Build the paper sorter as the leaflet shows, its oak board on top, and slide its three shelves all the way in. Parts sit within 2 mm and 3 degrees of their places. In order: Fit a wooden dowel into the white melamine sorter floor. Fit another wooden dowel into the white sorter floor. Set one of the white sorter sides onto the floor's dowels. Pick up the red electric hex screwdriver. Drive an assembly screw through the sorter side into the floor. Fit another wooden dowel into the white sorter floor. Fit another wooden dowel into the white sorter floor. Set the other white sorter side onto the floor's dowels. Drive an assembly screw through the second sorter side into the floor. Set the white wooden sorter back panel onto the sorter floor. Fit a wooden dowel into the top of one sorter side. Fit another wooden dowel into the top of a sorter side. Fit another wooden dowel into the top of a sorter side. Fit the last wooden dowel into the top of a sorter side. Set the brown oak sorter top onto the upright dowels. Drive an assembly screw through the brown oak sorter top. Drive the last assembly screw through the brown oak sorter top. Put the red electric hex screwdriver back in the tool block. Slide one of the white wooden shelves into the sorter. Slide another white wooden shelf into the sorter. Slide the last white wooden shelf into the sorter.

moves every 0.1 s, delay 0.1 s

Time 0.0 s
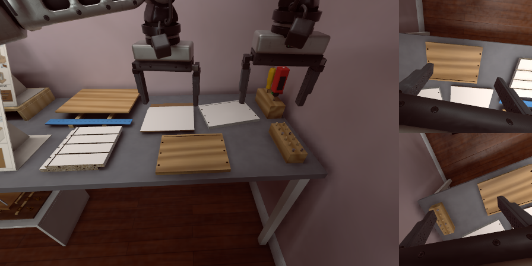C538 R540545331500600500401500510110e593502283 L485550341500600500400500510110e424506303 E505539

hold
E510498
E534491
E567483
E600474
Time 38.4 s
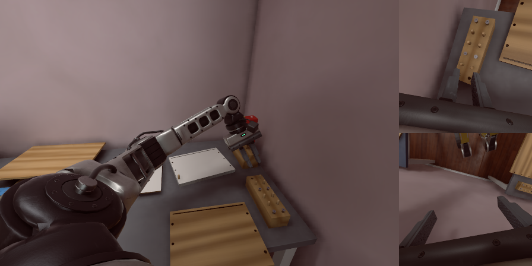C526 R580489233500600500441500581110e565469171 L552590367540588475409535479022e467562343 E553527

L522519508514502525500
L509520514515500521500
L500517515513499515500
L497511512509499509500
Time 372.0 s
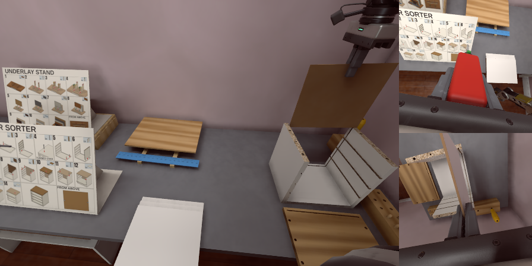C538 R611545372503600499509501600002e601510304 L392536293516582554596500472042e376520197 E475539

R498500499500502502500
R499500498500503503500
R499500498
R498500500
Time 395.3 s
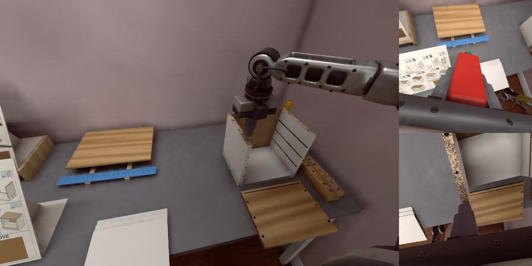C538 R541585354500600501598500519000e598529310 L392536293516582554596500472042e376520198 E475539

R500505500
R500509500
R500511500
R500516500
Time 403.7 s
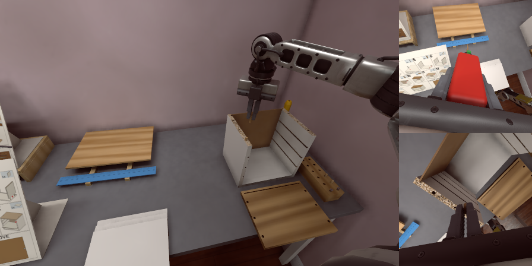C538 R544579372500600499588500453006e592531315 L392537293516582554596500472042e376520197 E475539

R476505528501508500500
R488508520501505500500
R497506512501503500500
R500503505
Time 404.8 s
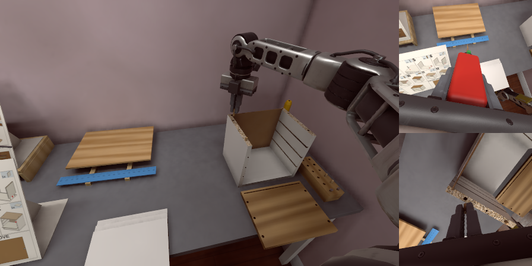C538 R535581383500600500583500444006e575531323 L392537293516582554596500472042e376520197 E475539

R501500500
hold
hold
R500503500
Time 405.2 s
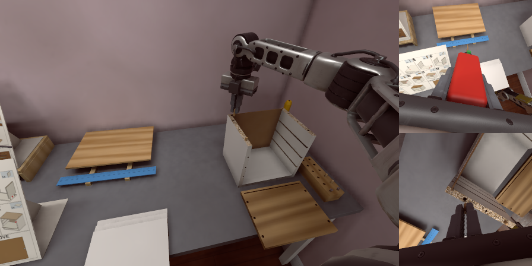C538 R535581383500600500583500444006e576531323 L392537293516582554596500472042e376520197 E475539

R500507501
R500511502
R500513502
R500513501
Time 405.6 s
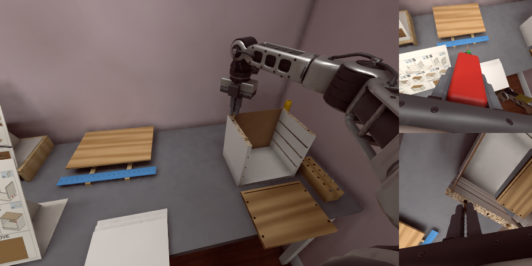C538 R535585383500600500583500444006e575532324 L392537293516582554596500472042e376520197 E475539

R501511500
R501510500
R500511500
R500514500
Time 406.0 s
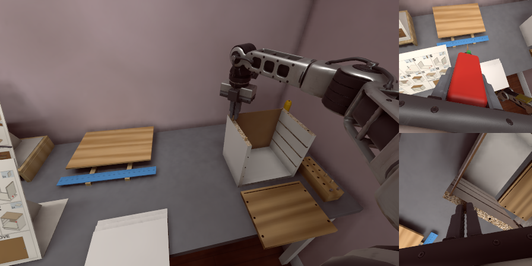C538 R535589384500600500583500444006e575534324 L392537293516582554596500472042e376520198 E475539

R500515500
R500516500
R500516500
hold
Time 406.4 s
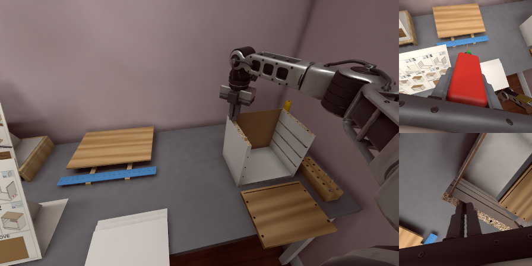C538 R535590384500600500583500444006e575535324 L392537293516582555596500472042e376520198 E475539

R501514501
hold
hold
R500500502500500500500
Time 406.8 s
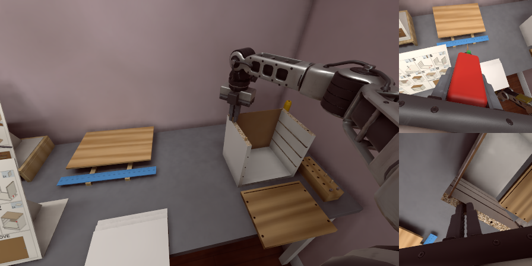C538 R535591384500600500583500444006e575535324 L392537293516582554596500472042e376520198 E475539

hold
hold
hold
hold
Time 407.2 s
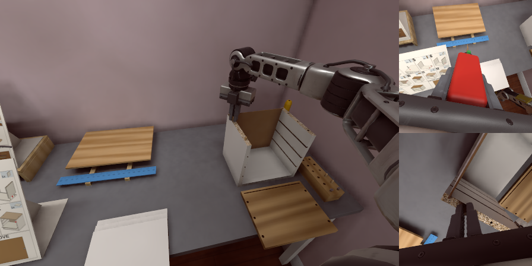C538 R535591384500600500583500444006e575535324 L392537293516582554596500472042e376520198 E475539

hold
hold
R500500500500500500512
hold
hold
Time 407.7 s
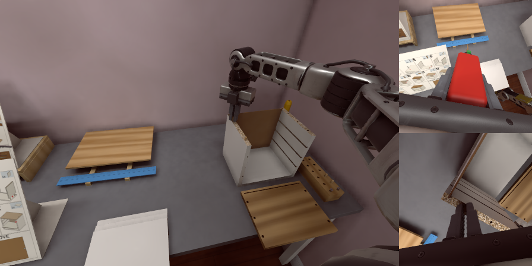C538 R535591384500600500583500444012e575535324 L392537293516582554596500472042e376520198 E475539

hold
hold
R501498499
R501495499
R500489499
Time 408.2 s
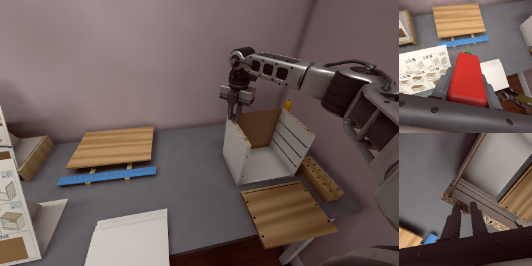C538 R535590384500600500583500444018e575535324 L392537293516582554596500472042e376520197 E475539

R500484499
R500487500
R500494500
hold
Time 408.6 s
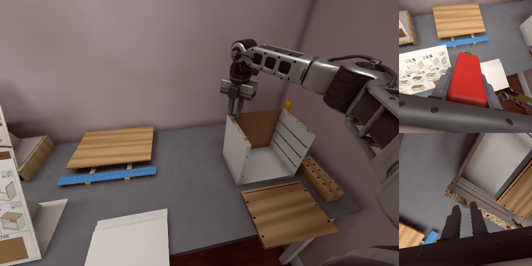C538 R535585384500600500583500444018e576533324 L392537293516582554596500472042e376520197 E475539

hold
R500500500500500500482
hold
hold
R500501500
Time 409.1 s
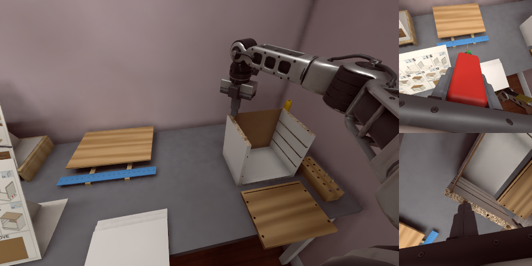C538 R535585384500600500583500444000e575533324 L392537293516582554596500472042e376520197 E475539

R500504500
R500509499
R500512499
R501514500
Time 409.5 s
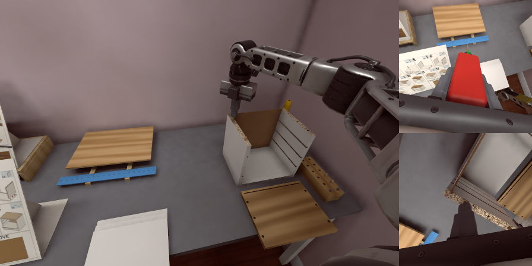C538 R535587384500600500583500444000e575534324 L392537293516582554596500472042e376520197 E475539

R501521500
R501524500
R501524500
R501524500
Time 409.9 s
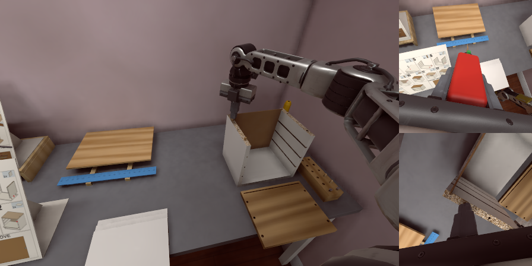C538 R535588385499600502582502443000e576535325 L392537293516582555596500472042e376520198 E475539

hold
R501523500
R501524500
hold
R501524500
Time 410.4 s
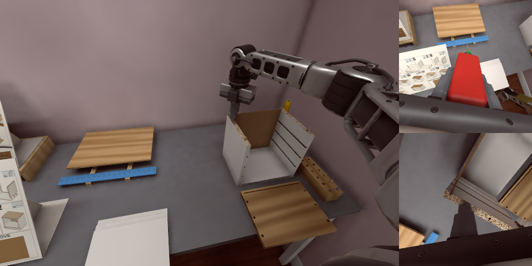C537 R535589385499600502582502443000e576535325 L392537293516582555596500472042e376520199 E475539

hold
R502525501
hold
hold
hold
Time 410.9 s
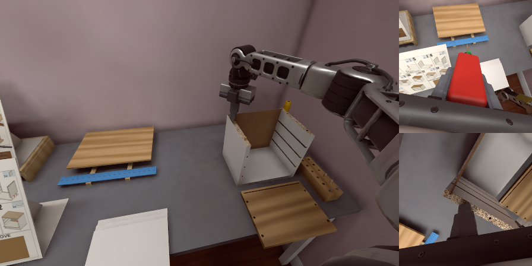C537 R535589385499600502582502443000e576535325 L392537293516582555596500472042e376520199 E475539

R501508502499500500522
R500508501
R500496501
R501471499501499500500
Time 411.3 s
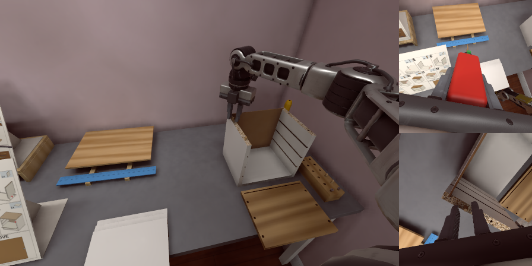C538 R535591383500600501582501443022e576535323 L392537293516583554596500472042e376520197 E475539

R503458499501497501500
R508460500501493500500
R522468497500486500500
R536476490500480499500
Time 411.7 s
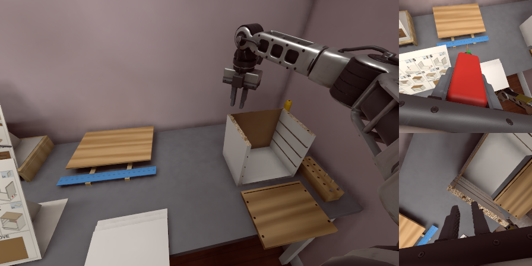C538 R537574383499600502587502450022e577530323 L392537293516582554596500472042e376520197 E475539

R548491480499475499500
R553505472499472499500
R555515468499471500500
R553521466499472500500
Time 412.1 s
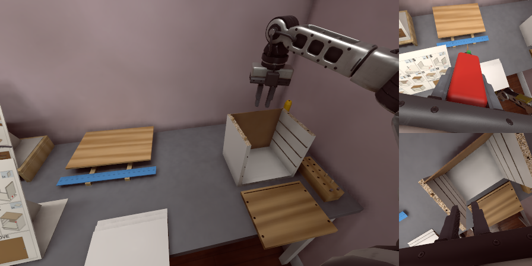C538 R558572374500600501599501486022e593529314 L392537293516582554596500472042e376520197 E475539

R551525467499477499500
R549528468499483499500
R549530469499490500500
R549532470
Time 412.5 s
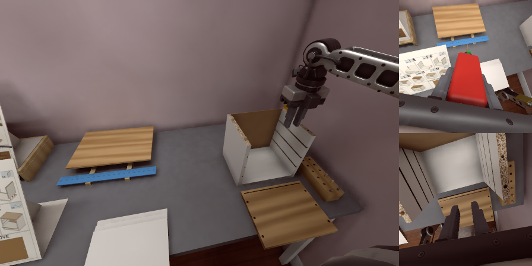C538 R580583359500600500599500517022e611532297 L392537293516582554596500472042e376520197 E475539

R548534471500499500500
R547536473
R546539476
R546541479e508499479
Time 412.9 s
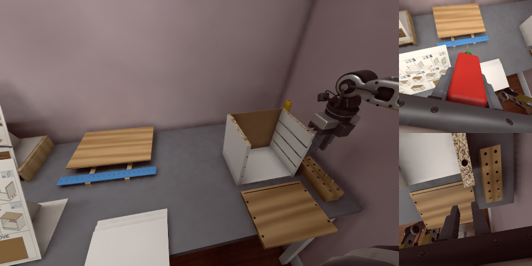C538 R600598347500600500598500519022e620531280 L392537293516582554596500472042e376520197 E475539

R545543484e505502488
R543545490
R537543499
R529539506
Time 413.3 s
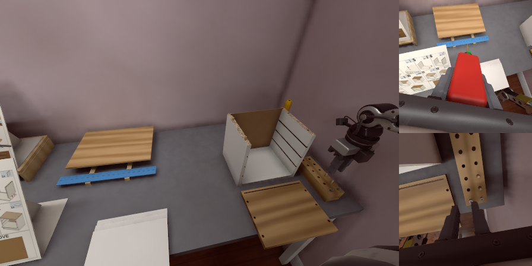C538 R619617340500600500598500519022e622531275 L392536293516582554596500472042e376520198 E475539

R518528510
R510516509
R504507505
hold
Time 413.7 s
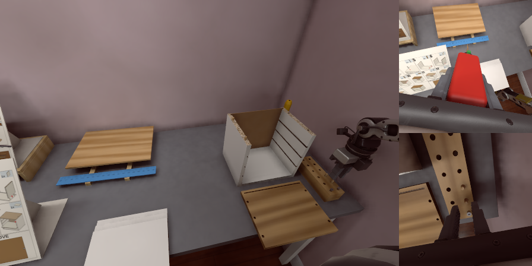C538 R626627344500600500598500519022e619533283 L392536293516582554596500472042e376520197 E475539

hold
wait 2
R500504500
R500509500
R499514500
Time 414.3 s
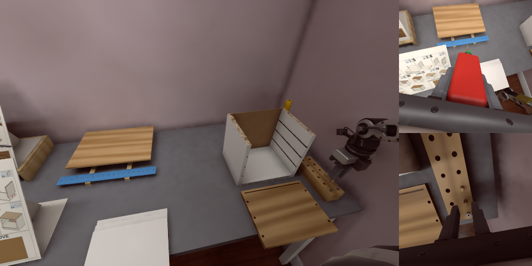C538 R626628344500600500598500519022e618534284 L392536293516582554596500472042e376520198 E475539

R500515500
R500513500
R500510500
R500505500
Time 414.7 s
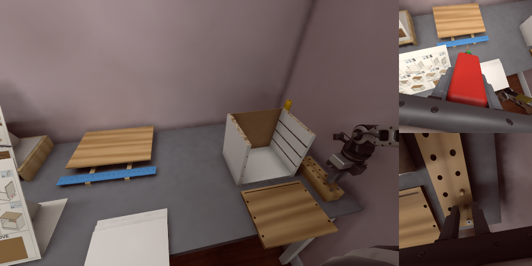C538 R626634344500600500598500519022e617535287 L392536293516582554596500472042e376520197 E475539

hold
hold
R500500499500500500478
hold
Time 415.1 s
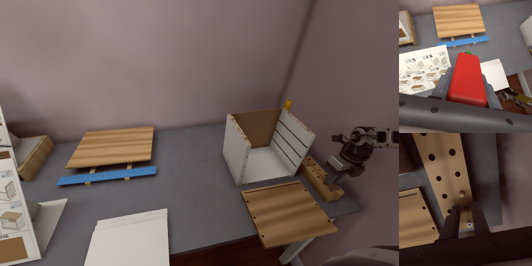C538 R626635344500600500598500519022e616536288 L392536293516582554596500472042e376520198 E475539

hold
hold
R500498500
R500494500
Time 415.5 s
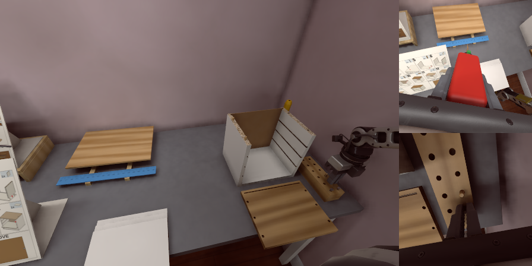C538 R626635344500600500598500519006e616536288 L392536293516582554596500472042e376520198 E475539

R500486500
R500477501500501500500
R498470502500505500500
R494465505500509501500
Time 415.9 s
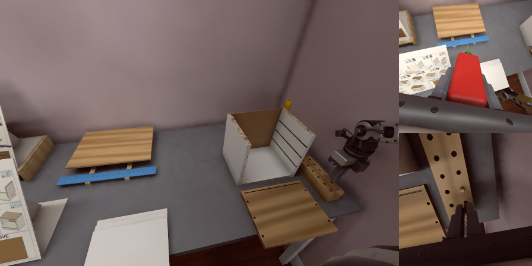C538 R626628344500600500598500518006e618534284 L392536293516582554596500472042e376520198 E475539

R487459510500513501500
R481453515499518500500
R477449519499521500500
R473448522499523500500
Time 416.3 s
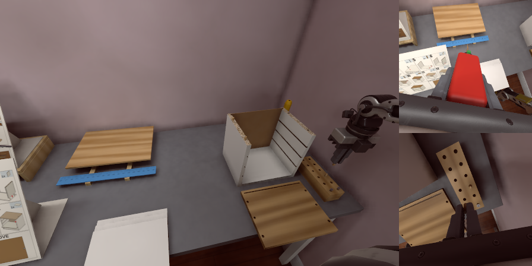C538 R620609349500600500600500495006e620532280 L392536293516582554596500472042e376520198 E475539

R471449523500523500500
R469450525500523500500
R469455525499522500500
R470464524499519500500e483497529
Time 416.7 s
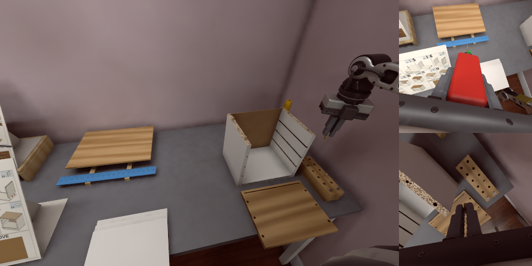C538 R607587360500600501592500462006e617532286 L392536293516582554596500472042e376520198 E475539

R476480519500515500500e486495522 Le501497498
R485497512500510500500
R494506505500505500500
hold
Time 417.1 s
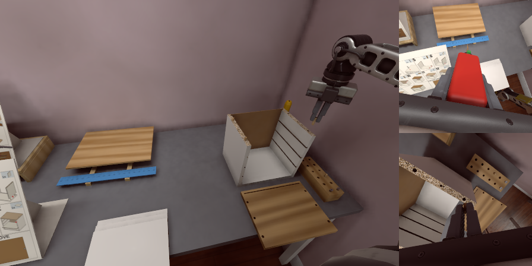C538 R599581367500600500583500444006e612531296 L392537293516582554596500472042e376520197 E475539

hold
R500500500
hold
R499502500
R499505500
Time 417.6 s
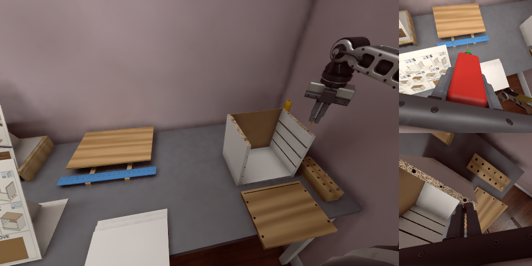C538 R599581367500600500583500444006e611532296 L392537293516582554596500472042e376520197 E475539

R499510500
R498514501
R498514501
R499512500
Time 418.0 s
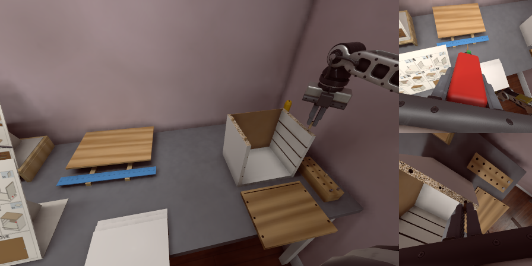C538 R598585367500600500583500444006e611532296 L392537293516582554596500472042e376520197 E475539

R500510499
R500511500
R499513500
R499515500
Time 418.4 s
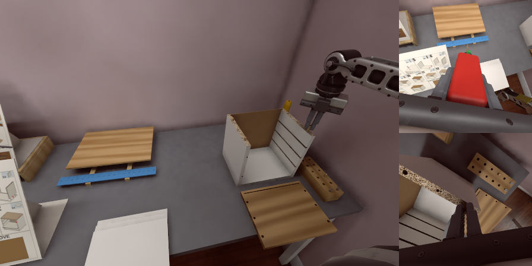C538 R598589367500600500583500444006e611533296 L392537293516582554596500472042e376520197 E475539

R499516500
R499517500
hold
R499515501
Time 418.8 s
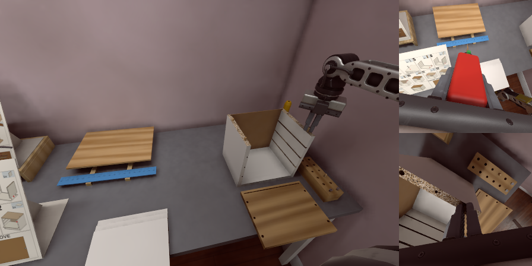C538 R598591368500600501583500444006e612533297 L392537293516582555596500472042e376520198 E475539

R499514500499500501500
hold
hold
R501502502500500500500
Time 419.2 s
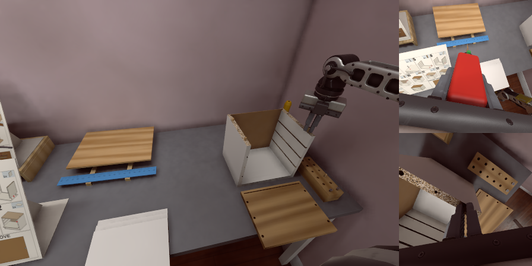C538 R598591367500600501582501443006e612533297 L392537293516582555596500472042e376520198 E475539

hold
hold
hold
hold
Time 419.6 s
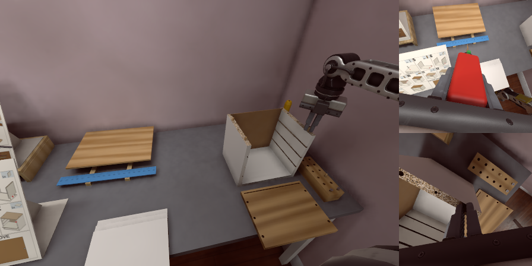C538 R598591367500600501582500443006e612533296 L392537293516582554596500472042e376520197 E475539

hold
R500500500500500500500
hold
hold
hold
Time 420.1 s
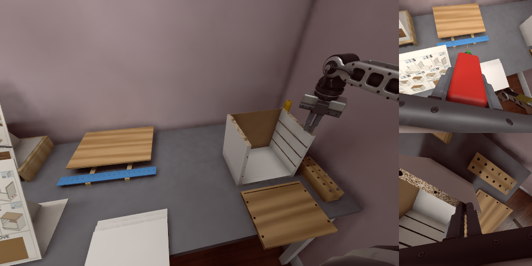C538 R598591367500600501582500443006e611533296 L392537293516582554596500472042e376520197 E475539

hold
hold
hold
R500502500500500500512
hold
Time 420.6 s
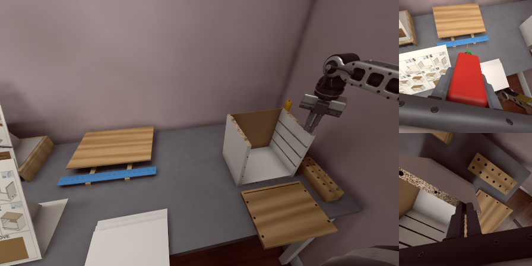C538 R598591367500600501582500443007e612533296 L392537293516582554596500472042e376520197 E475539

hold
hold
R500499500
R499497499
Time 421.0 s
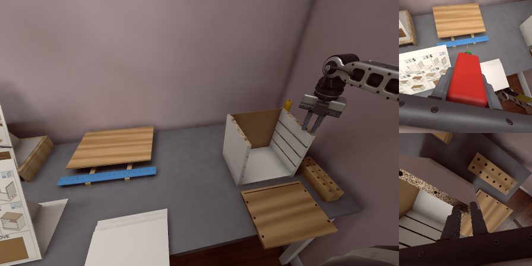C538 R598591367500600501582500443018e611533296 L392537293516582554596500472042e376520197 E475539

R498493499
R499486499
R500485499
R500491499
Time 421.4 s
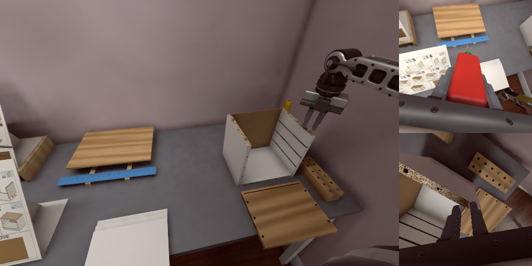C538 R598587367500600501583500444018e612533296 L392537293516582554596500472042e376520197 E475539

hold
hold
R501500500500500501482
hold
